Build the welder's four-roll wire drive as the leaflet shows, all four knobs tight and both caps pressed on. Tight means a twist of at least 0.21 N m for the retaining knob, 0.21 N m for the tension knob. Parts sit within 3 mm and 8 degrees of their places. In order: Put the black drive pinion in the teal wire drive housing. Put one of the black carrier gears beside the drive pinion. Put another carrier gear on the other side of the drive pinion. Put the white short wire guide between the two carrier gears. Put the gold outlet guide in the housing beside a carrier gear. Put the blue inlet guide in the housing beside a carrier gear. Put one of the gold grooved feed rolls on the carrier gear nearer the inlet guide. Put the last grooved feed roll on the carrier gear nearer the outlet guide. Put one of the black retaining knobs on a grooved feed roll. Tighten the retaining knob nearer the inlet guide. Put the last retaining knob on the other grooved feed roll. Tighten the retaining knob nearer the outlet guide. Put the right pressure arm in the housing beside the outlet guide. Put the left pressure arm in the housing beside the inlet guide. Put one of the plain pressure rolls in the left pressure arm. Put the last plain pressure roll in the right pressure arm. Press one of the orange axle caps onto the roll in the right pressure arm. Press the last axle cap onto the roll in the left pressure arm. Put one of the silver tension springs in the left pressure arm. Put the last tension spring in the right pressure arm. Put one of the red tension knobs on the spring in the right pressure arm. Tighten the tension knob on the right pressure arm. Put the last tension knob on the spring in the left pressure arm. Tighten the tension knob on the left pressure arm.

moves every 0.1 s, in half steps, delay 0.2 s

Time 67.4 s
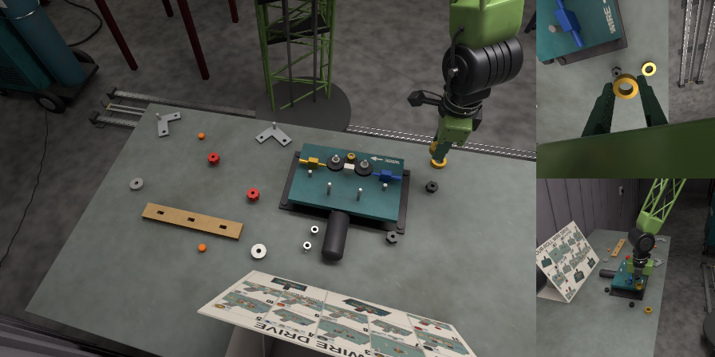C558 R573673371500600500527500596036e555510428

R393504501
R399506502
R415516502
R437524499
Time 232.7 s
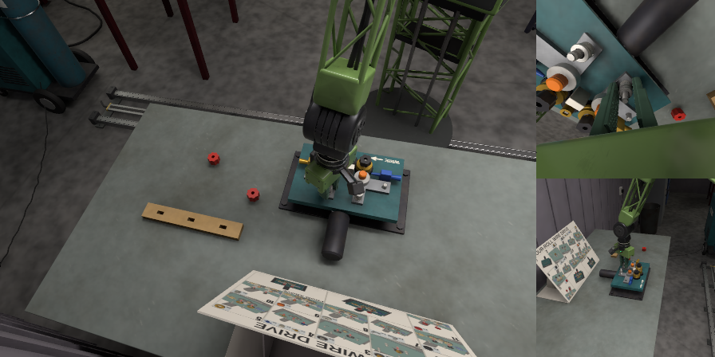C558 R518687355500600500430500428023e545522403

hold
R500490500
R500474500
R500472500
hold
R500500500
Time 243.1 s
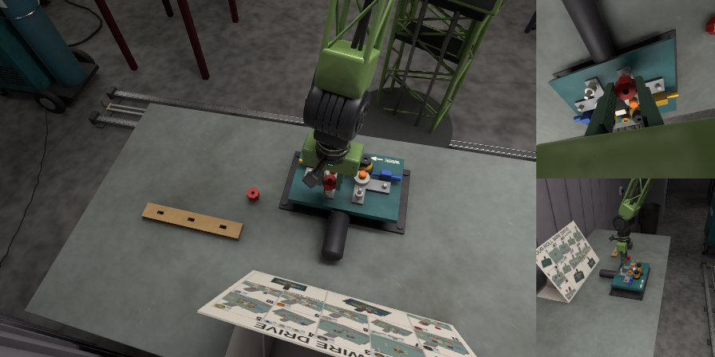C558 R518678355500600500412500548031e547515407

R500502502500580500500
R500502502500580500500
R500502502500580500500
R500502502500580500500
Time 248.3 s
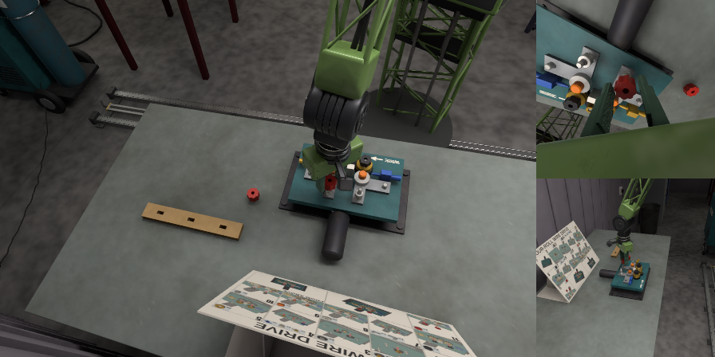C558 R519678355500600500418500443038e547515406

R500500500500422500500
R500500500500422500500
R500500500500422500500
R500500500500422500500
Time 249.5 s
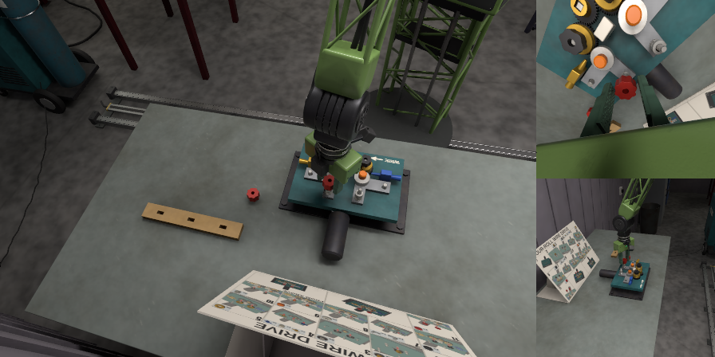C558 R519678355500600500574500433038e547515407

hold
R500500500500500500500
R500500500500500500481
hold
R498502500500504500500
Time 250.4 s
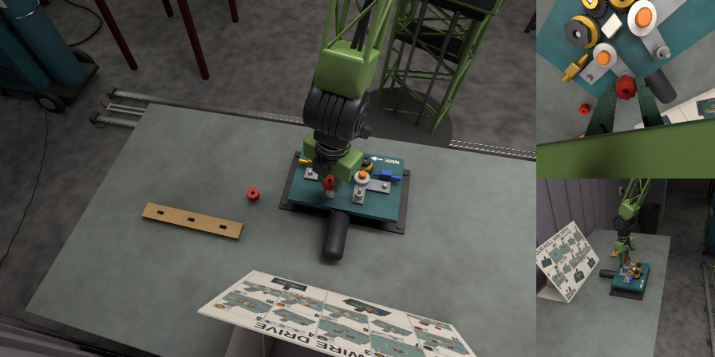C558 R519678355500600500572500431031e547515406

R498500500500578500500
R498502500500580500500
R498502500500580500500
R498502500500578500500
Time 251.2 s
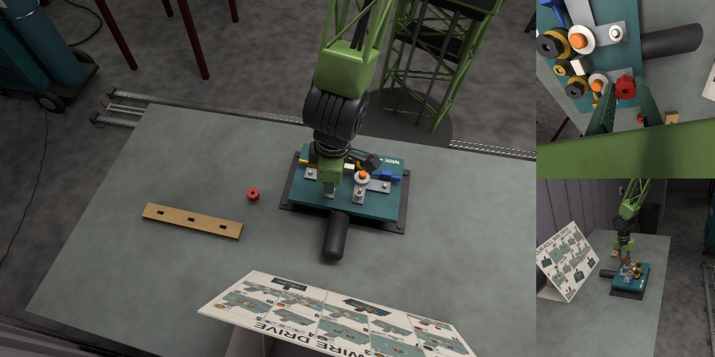C558 R519678355500600500466500406031e547515407

R500502502500578500500
R498502502500580500500
R498502502502580500500
R498502502502578500500
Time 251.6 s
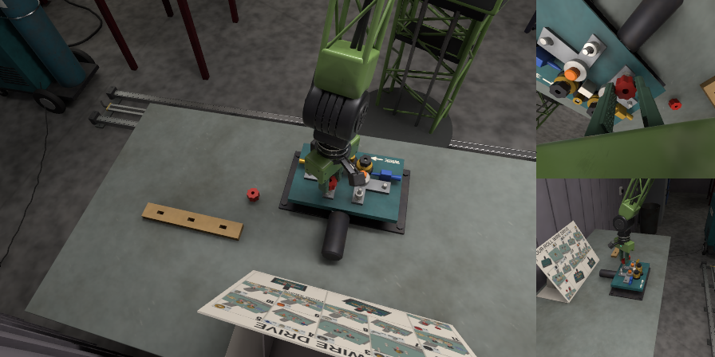C558 R519678355500600500418500443031e547515407

R500502502500578500500
R500502502500580500500
R500502502502580500500
R498502502502580500500
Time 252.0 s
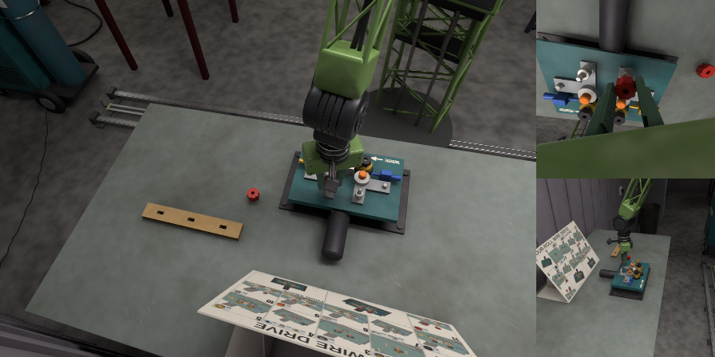C558 R519678355500600500400500501031e547515407

R500502502500580500500
R500502502500578500500
R500502502500578500500
R500502502500580500500
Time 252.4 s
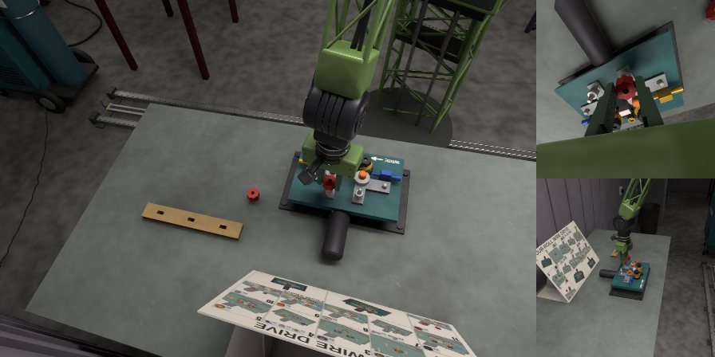C558 R519678355500600500419500559031e547515407

R500502502500580500500
R500502502500578500500
R500500502500578500500
R500500502500580500500
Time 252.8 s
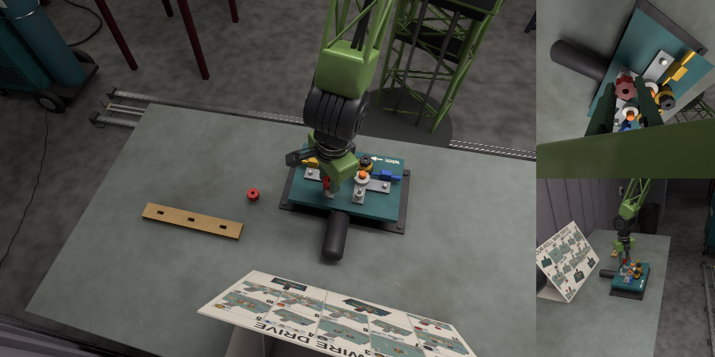C558 R519678355500600500467500595031e547515407

R500502502500580500500
R500502502500580500500
R500502502500578500500
R500502500500578500500
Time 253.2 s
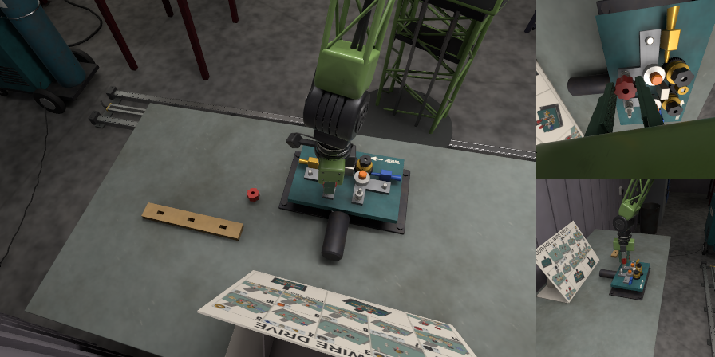C558 R519678355500600500528500596031e547515406

R500500500500580500500
R500500500500580500500
R500502502500578500500
R500502502500578500500
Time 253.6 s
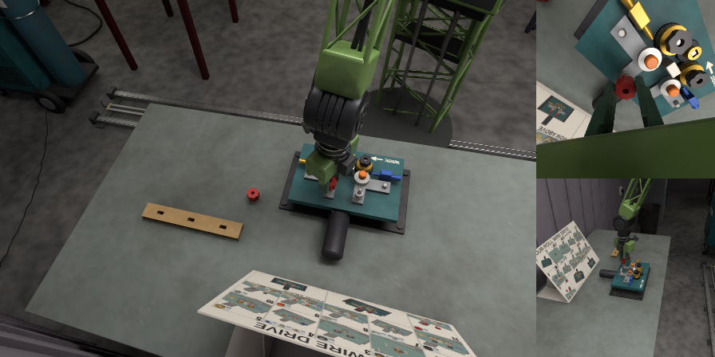C558 R519678355500600500578500562031e547515406

R500502500500580500500
R500502500500580500500
R500502500500578500500
R498500500500562500500
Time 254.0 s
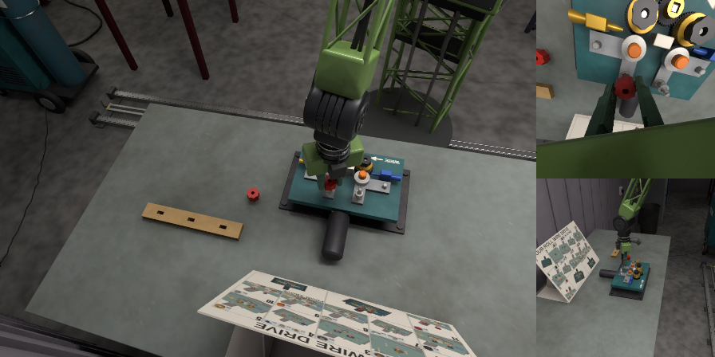C558 R519678355500600500600500505031e547515406

R498500500500532500500
hold
hold
R500500500500498500510
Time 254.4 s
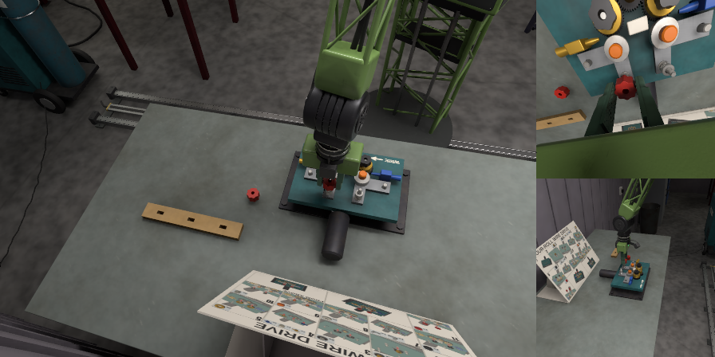C558 R519678355500600500595500469031e547516406

R500500500500494500507
R500500500500480500500
R500500500500464500500
R500500500500446500500
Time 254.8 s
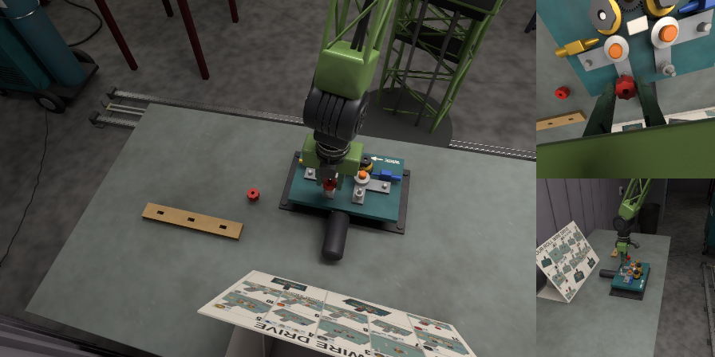C558 R518678355500600500596500473038e547515406

R500500500500430500500
R500500500500422500500
R500500500500422500500
R500500500500422500500
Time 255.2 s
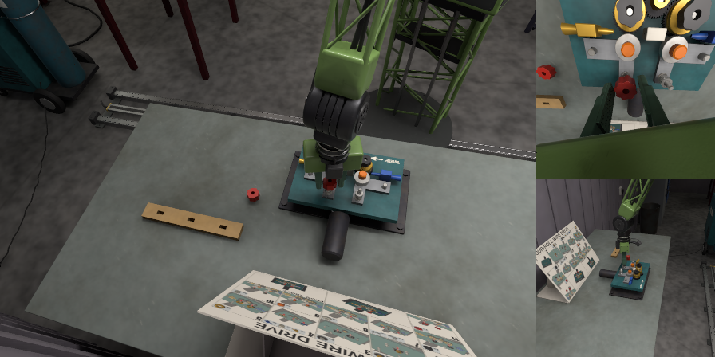C558 R519678355500600500598500518038e547515406

R500500500500422500500
R500500500500422500500
R500500500500422500500
R500500500500424500500
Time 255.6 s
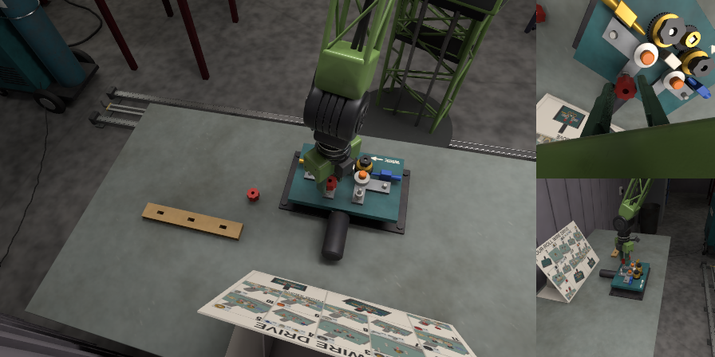C558 R519678355500600500570500571038e547515406

R500500500500424500500
R500500500500422500500
R500500500500422500500
R500500500500422500500
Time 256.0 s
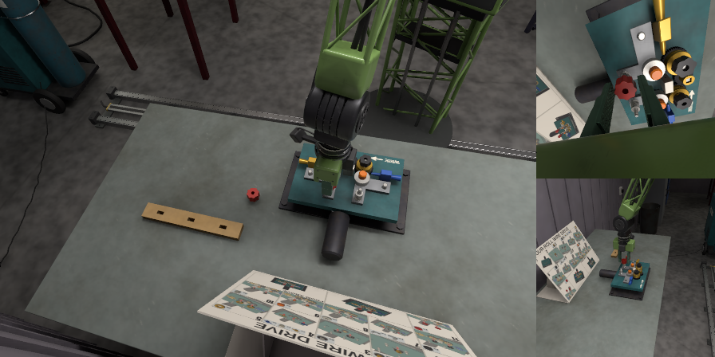C558 R519678355500600500518500598038e547515406

R500500500500422500500
R500500500500422500500
R498500500500422500500
R498500500500422500500
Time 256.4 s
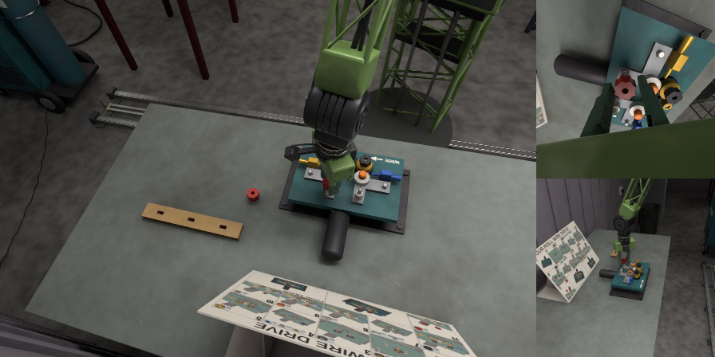C558 R519678355500600500458500591038e547515407

R500500500502422500500
R502500500502422500500
R500502500500422500500
R500500502500422500500
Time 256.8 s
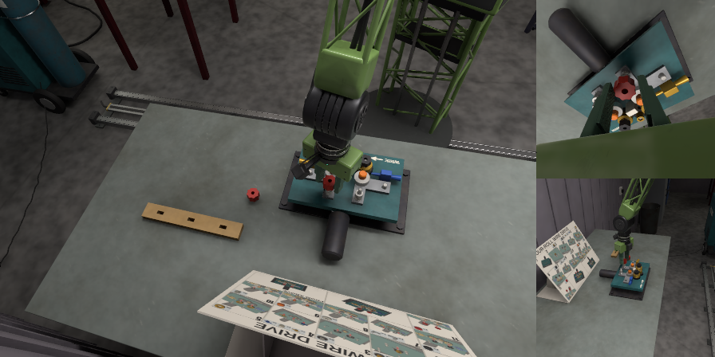C558 R518678355500600500414500550038e547515406

R500500500500422500500
R500500500500422500500
R500500500500424500500
R500500500500424500500
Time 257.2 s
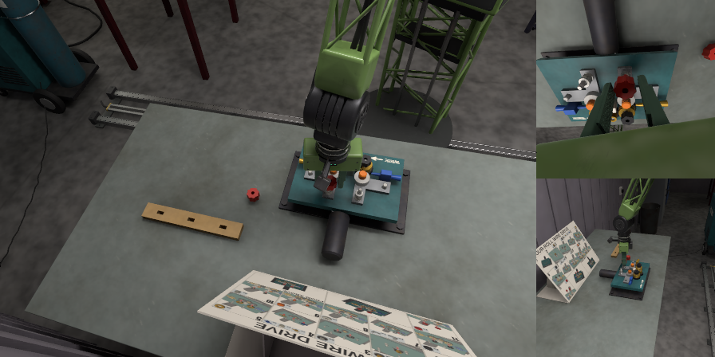C558 R519678355500600500400500492038e547515406

R500500500500422500500
R500500500500422500500
R500500500500422500500
R500500500500422500500
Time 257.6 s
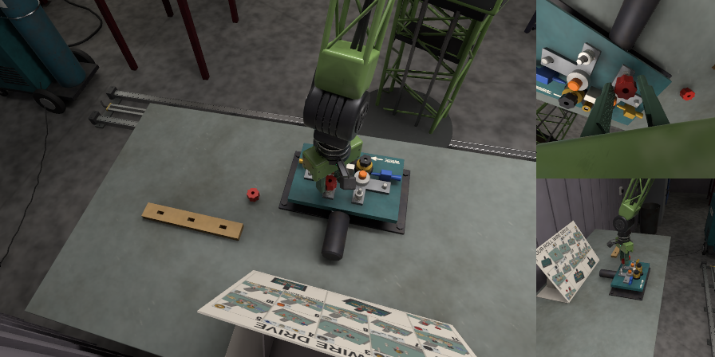C558 R518678355500600500422500437038e547515407

R500500500500422500500
R500500500500422500500
R500500500500422500500
R500500500500422500500
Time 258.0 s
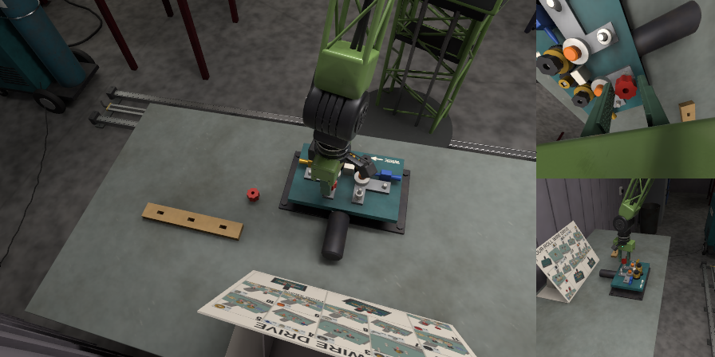C558 R518678355500600500473500404038e547515407

R500500500500422500500
R500500500500422500500
R500500500500422500500
R500500500500422500500
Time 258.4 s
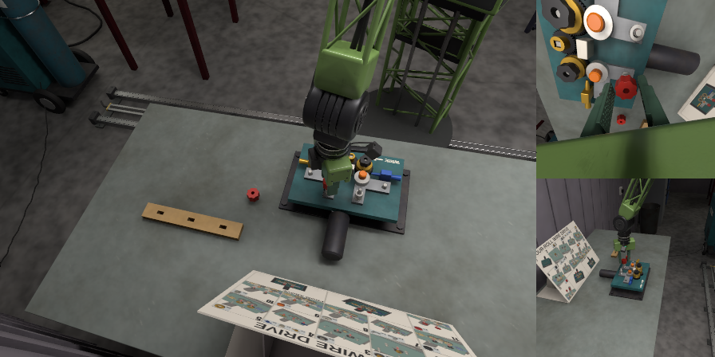C558 R518678355500600500533500405038e547515406

R500500500500434500500
R500500500500464500500
hold
R500500500500498500500
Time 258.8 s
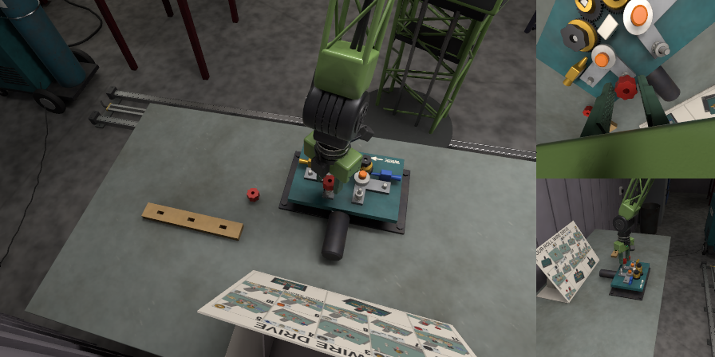C558 R518678355500600500576500435038e547515406

hold
hold
R500500500500502500481
R500500500500504500500
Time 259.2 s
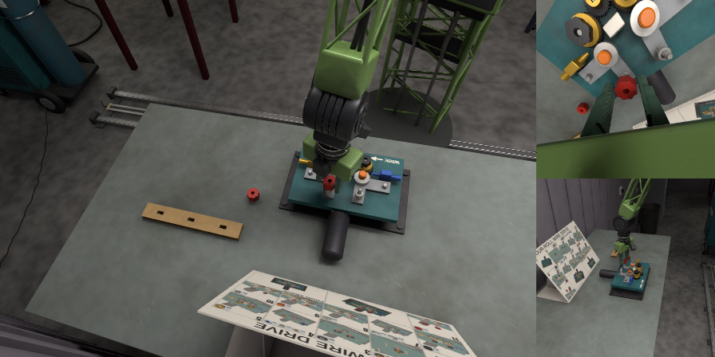C558 R518678355500600500577500436038e547516406

R500500500500510500500
R500500500500522500500
R500500500500546500500
R500500500500568500500
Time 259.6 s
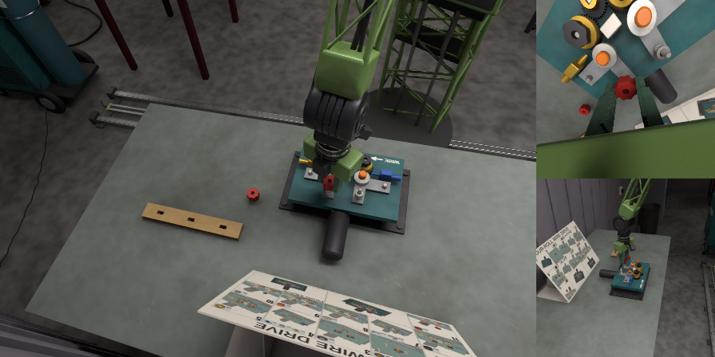C558 R519678355500600500571500429030e547516406

R500500500500578500500
R500500500500580500500
R500500500500578500500
R498500500500578500500
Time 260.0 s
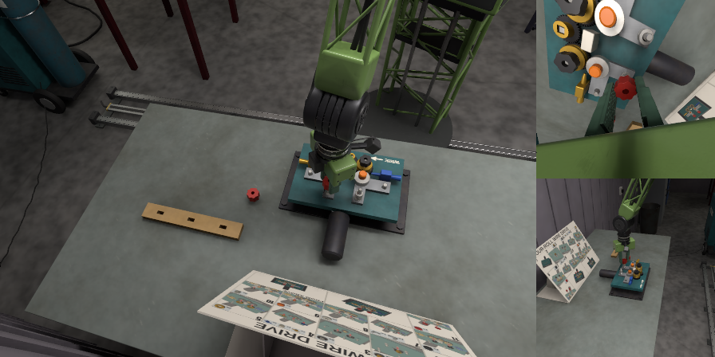C558 R519678355500600500521500402030e547516406

R498500500500580500500
R500500500500580500500
R500500500500578500500
R500500500500578500500
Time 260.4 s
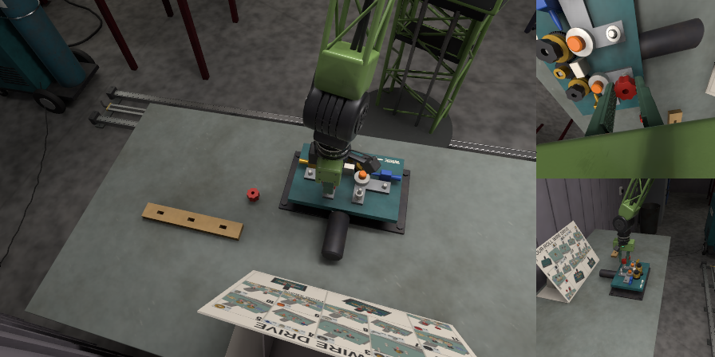C558 R519678355500600500461500408030e547516406

R500500500500580500500
R500500500500580500500
R500500502500578500500
R500500502500578500500
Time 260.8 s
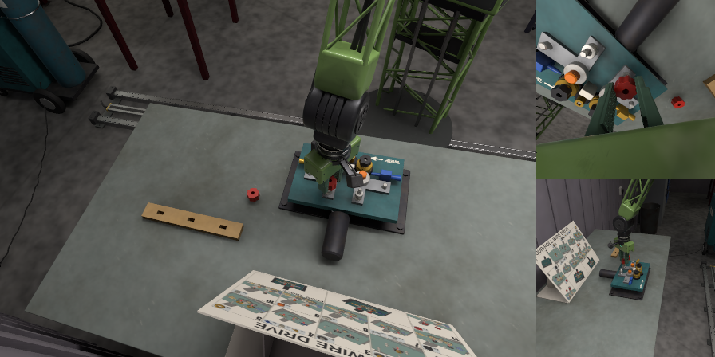C558 R519678355500600500415500447030e547516406

R500500500500580500500
R500500500500580500500
R500500500500578500500
R500500502500578500500
